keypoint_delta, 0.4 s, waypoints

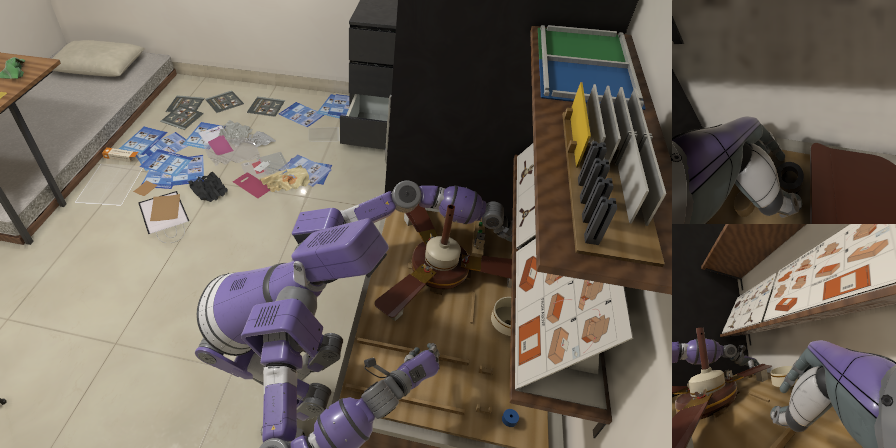R 220 1250 772, 22 57 79, 89 -44 8, 11, tips 15 28 124, 15 65 125, 7 44 74, -10 40 66. L 628 1370 1166, 14 87 -48, -96 0 -28, 33, tips 14 -14 124, 15 -80 125, 6 -44 74, -10 -41 66. Base. Camera 2181, -1 71 71, 100 1 0

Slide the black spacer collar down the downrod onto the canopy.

R500500499496502500505499501t500500500i500501500m500500500r500500499 L502502497504499500494499497t500494500i500505500m500500500r500500499 B500500500
